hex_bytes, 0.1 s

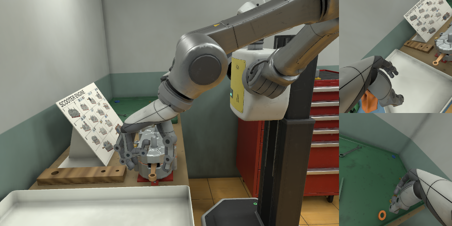R -33 337 1605, -2 100 0, -76 -1 65, 0, tips 18 39 122, 19 62 124, 7 48 70, -11 45 62. L -51 241 436, 0 100 0, 97 0 -26, 58, tips 13 -14 134, 26 -88 135, 7 -88 135, -11 -44 71. Base. Camera 1243, -1 30 96, 100 4 0

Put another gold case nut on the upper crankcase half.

8E37727988067FE777FFF8008008008008008008008008008008008008008008008008008006F1800800800800800800800800800800800800800800800
